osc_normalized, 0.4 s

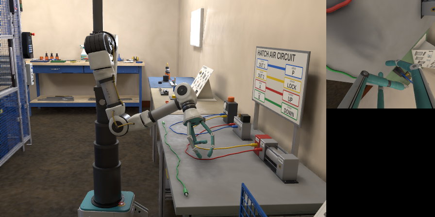R 509 -504 79, 26 -60 -76, 30 -69 65, 52, tips 0 53 154, 19 11 200, -19 11 200. Base. Camera 402 -1666 545, -5 97 -23, 100 5 1

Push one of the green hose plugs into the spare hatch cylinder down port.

[-0.285, -0.479, -0.088, -0.018, 0.000, -0.289, 0.40, 0.000, 0.000, 0.000, 0.000, 0.000, 0.000, 0.000, 0.000, 0.000, 0.000, 0.000, 0.000]
